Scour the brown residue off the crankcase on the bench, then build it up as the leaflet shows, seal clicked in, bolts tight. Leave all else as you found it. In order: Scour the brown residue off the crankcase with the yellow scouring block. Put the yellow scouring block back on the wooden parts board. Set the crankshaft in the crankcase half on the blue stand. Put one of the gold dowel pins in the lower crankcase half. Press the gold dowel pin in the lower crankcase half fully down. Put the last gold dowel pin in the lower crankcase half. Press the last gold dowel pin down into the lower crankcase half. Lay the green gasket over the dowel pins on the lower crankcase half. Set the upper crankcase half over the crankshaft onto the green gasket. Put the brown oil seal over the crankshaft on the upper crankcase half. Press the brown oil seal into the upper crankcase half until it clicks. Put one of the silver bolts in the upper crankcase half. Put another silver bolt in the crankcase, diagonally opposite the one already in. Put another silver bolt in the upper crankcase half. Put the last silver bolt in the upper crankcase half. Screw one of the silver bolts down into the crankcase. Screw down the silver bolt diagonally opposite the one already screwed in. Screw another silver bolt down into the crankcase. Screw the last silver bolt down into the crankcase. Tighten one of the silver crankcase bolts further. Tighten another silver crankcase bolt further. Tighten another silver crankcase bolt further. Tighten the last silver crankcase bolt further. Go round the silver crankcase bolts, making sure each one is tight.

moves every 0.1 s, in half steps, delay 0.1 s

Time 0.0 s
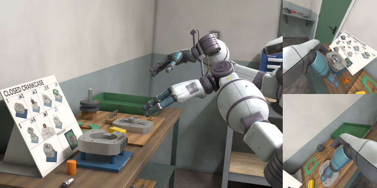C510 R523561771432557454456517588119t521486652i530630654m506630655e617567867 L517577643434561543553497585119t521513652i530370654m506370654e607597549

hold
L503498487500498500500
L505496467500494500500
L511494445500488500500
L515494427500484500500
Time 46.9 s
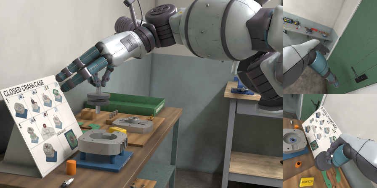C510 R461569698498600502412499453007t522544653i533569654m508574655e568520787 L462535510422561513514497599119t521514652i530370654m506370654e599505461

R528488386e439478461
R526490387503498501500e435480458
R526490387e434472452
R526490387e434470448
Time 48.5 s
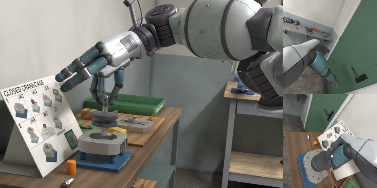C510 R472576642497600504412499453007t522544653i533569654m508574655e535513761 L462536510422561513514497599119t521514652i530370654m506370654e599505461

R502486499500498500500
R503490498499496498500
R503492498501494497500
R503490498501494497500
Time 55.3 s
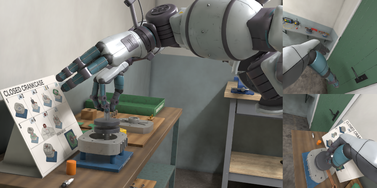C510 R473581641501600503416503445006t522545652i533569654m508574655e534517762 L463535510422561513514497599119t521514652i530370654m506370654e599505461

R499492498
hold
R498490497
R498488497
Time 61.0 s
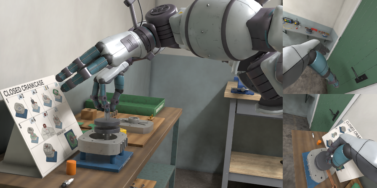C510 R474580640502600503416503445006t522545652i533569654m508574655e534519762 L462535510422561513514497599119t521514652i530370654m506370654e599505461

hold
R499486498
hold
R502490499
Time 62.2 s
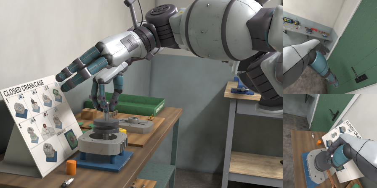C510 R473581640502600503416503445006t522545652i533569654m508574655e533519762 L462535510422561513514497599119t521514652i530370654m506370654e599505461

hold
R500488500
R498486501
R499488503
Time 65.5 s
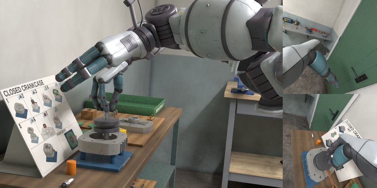C510 R473580642502600503416503445006t522545652i533569654m508574655e535520763 L462535510422561513514497599119t521514652i530370654m506370654e599505461

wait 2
R503492501
hold
R503490501
R503488498
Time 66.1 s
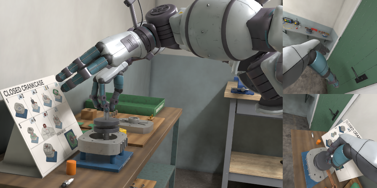C510 R473580642502600503416503445006t522545652i533569654m508574655e535520763 L462535510422561513514497599119t521514652i530370654m506370654e599505461

R505488497
R505488497
R505486497
hold
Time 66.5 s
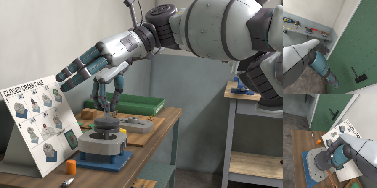C510 R473580642502600503416503445006t522545652i533569654m508574655e535520763 L462535510422561513514497599119t521514652i530370654m506370654e599505461

R503488498
R502492499
R502494499
R503496501
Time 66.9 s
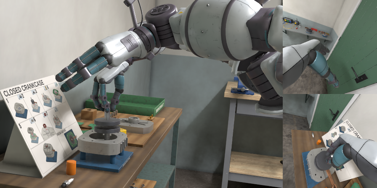C510 R474580641502600503416503445006t522545652i533569654m508574655e535520763 L462535510422561513514497599119t521514652i530370654m506370654e599505461

hold
R501494502
R502492499
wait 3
R502488499
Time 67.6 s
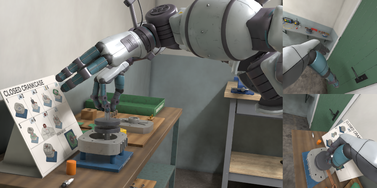C510 R474580641502600503416503445006t522545652i533569654m508574655e535520763 L462535510422561513514497599119t521514652i530370654m506370654e599505461

R503484501
R498484501
R493482499
R491484496
R491486496
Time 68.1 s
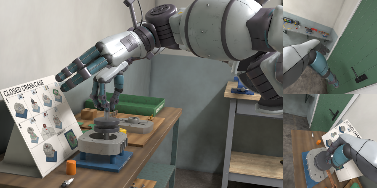C510 R473580642502600503416503445006t522545652i533569654m508574655e534520763 L462535510422561513514497599119t521514652i530370654m506370654e599505461

R494490497
R496492500
hold
hold
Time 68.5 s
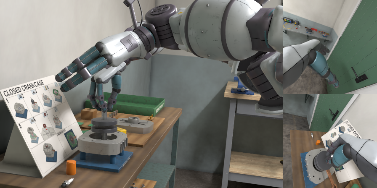C510 R471581641502600503416503445006t522545652i533569654m508574655e534520762 L462535510422561513514497599119t521514652i530370654m506370654e599505461

R503488498
hold
hold
hold
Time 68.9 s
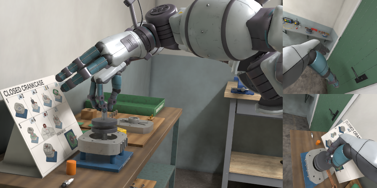C510 R471581641502600503416503445006t522545652i533569654m508574655e533521762 L462535510422561513514497599119t521514652i530370654m506370654e599505461

hold
R504486500
hold
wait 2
R502488499
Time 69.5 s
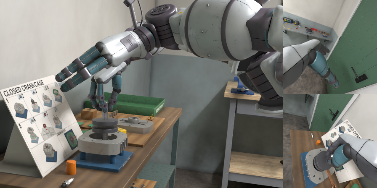C510 R472580641502600503416503445006t522545652i533569654m508574655e534520762 L462535510422561513514497599119t521514652i530370654m506370654e599505461

R502492499
R502496499
R503500501
R503506501
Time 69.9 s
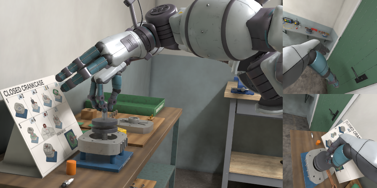C510 R471581641502600503416503445006t522545652i533569654m508574655e533521762 L462535510422561513514497599119t521514652i530370654m506370654e599505461

R503488501
hold
hold
hold
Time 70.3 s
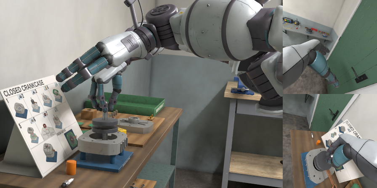C510 R472581641502600503416503445006t522545652i533569654m508574655e534521762 L462535510422561513514497599119t521514652i530370654m506370654e599505461

R502488499
hold
R502490499
R502492499
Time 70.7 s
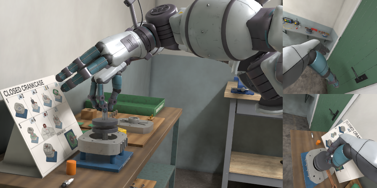C510 R472581641502600503416503445006t522545652i533569654m508574655e533521762 L462535510422561513514497599119t521514652i530370654m506370654e599505461

hold
R502494499
hold
R501490502
hold
R500490500
R503488498
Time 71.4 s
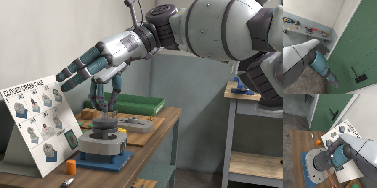C510 R472581641502600503416503445006t522545652i533569654m508574655e534521762 L462535510422561513514497599119t521514652i530370654m506370654e599505461

hold
R503486498
R503484496
R500486496
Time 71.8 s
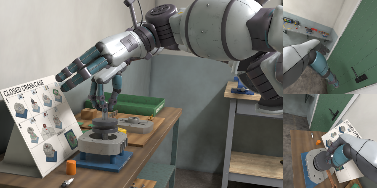C510 R472580641502600503416503445006t522545652i533569654m508574655e533521762 L462535510422561513514497599119t521514652i530370654m506370654e599505461

R499490498
R500494500
R503496501
hold
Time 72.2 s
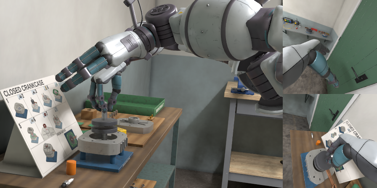C510 R471581641502600503416503445006t522545652i533569654m508574655e533521762 L462535510422561513514497599119t521514652i530370654m506370654e599505461

hold
hold
R503494501
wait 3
R500490500
R497488499
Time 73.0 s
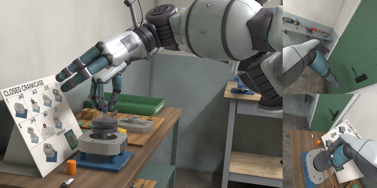C510 R472581641501600503416503445006t522545652i533569654m508574655e533521762 L462535510422561513514497599119t521514652i530370654m506370654e599505461

R498490501
R501488502
R502486503
hold
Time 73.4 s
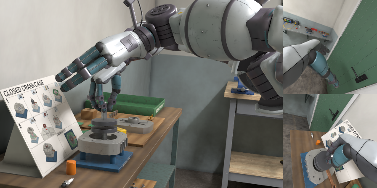C510 R471581641502600503416503445006t522545652i533569654m508574655e533522762 L462535510422561513514497599119t521514652i530370654m506370654e599505461

R503484501
R505486502
R504488500
R504492500
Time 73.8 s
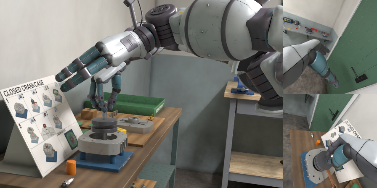C510 R471580641502600503416503445006t522545652i533569654m508574655e534521762 L462535510422561513514497599119t521514652i530370654m506370654e599505461

R502494499
R503496501
R500496500
R500494500
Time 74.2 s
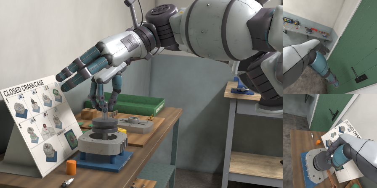C510 R472581641501600503416503445006t522545652i533569654m508574655e534522762 L462535510422561513514497599119t521514652i530370654m506370654e599505461

R503492501
R504492500
R506490499
R505488497
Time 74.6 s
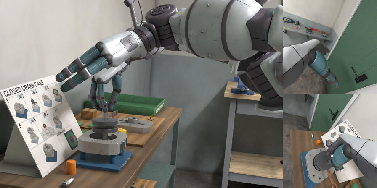C510 R472581641502600503416503445006t522545652i533569654m508574655e534522763 L462535510422561513514497599119t521514652i530370654m506370654e599505461

hold
R501488497
R500486496
R503488496
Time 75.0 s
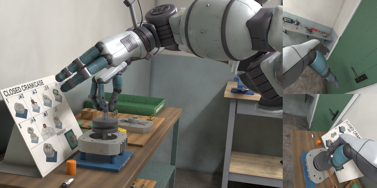C510 R472580641502600503416503445006t522545652i533569654m508574655e534522762 L462535510422561513514497599119t521514652i530370654m506370654e599505461

R503490498
R503492501
R501494502
R503494501
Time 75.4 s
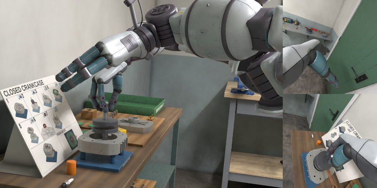C510 R472581641502600503416503445006t522545652i533569654m508574655e533522762 L462535510422561513514497599119t521514652i530370654m506370654e599505461

R503494501
R500492500
R498490497
hold
R501488497
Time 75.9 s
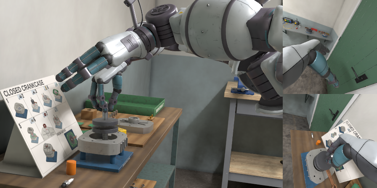C510 R472581641502600503416503445006t522545652i533569654m508574655e533522762 L462535510422561513514497599119t521514652i530370654m506370654e599505461

R499488498
R501486497
R500484500
R500486500
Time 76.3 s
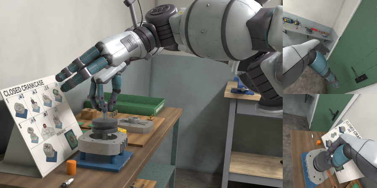C510 R471581640502600503416503445006t522545652i533569654m508574655e533522762 L462535510422561513514497599119t521514652i530370654m506370654e599505461

R500490500
R502494499
R502496499
R503496498
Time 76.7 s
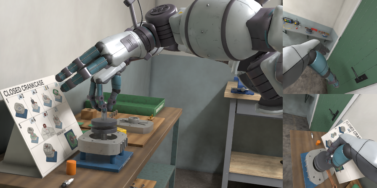C510 R471581640502600503416503445006t522545652i533569654m508574655e533522762 L462535510422561513514497599119t521514652i530370654m506370654e599505461

R503496501
hold
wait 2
R503494501
R502492499
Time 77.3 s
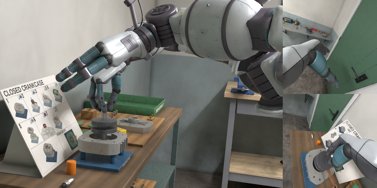C510 R471581641501600503416503445006t522545652i533569654m508574655e533522762 L462535510422561513514497599119t521514652i530370654m506370654e599505461

R500490500
hold
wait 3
R503492501
hold
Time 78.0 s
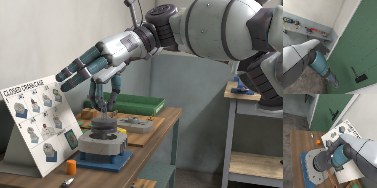C510 R471581641502600503416503445006t522545652i533569654m508574655e533522762 L462535510422561513514497599119t521514652i530370654m506370654e599505461

R500488500
R501490502
R501488502
R504486503
hold
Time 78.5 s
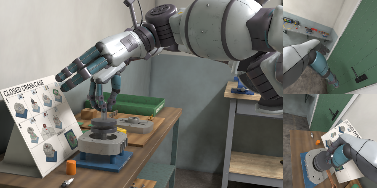C510 R471581641502600503416503445006t522545652i533569654m508574655e533523762 L462535510422561513514497599119t521514652i530370654m506370654e599505461

R504486503
R504486503
R504488503
R503492501
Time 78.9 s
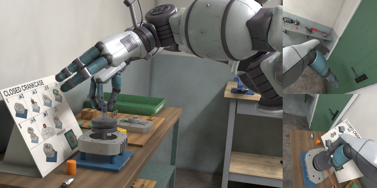C510 R471581642502600503416503445006t522545652i533569654m508574655e534523763 L462535510422561513514497599119t521514652i530370654m506370654e599505461

R502494499
R502496499
hold
R503494498
R504492500
R504492503
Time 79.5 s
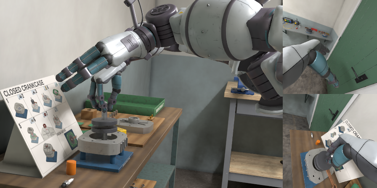C510 R471581642502600503416503445006t522545652i533569654m508574655e534523763 L462535510422561513514497599119t521514652i530370654m506370654e599505461

R504490503
R506488499
hold
R503486498
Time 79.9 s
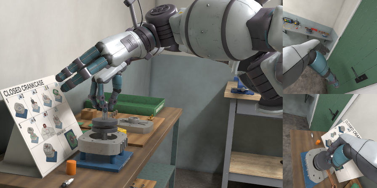C510 R472581642502600503416503445006t522545652i533569654m508574655e534523763 L462535510422561513514497599119t521514652i530370654m506370654e599505461

R503486496
R503488498
R502492499
R501494502
